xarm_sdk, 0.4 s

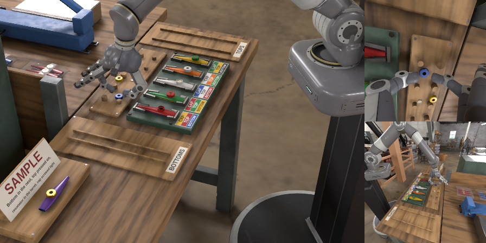R 644 -218 10, 15 -8 -99, 87 -46 16, 26, tips 0 -25 158, 30 123 159, 0 24 160, -30 125 157. Base. Camera 790 1213 976, -19 -78 -60, -97 23 1
arm.set_servo_cartesian([644.3, -218.3, 9.6, 170.6, 0.0, 62.3])
arm.set_gripper_position(143)
arm.move_thumb(0.0, -25.2, 157.9)
arm.move_index(30.3, 122.9, 158.7)
arm.move_middle(0.0, 23.7, 160.4)
arm.move_ring(-30.3, 124.6, 156.9)
base.move(0.0, 0.0, 0.0)

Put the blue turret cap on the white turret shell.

arm.set_servo_cartesian([644.6, -218.6, 0.1, 170.5, 0.0, 62.4])
arm.set_gripper_position(145)
arm.move_thumb(0.0, -25.5, 158.1)
arm.move_index(30.3, 124.9, 157.4)
arm.move_middle(0.0, 23.8, 160.4)
arm.move_ring(-30.3, 123.8, 157.5)
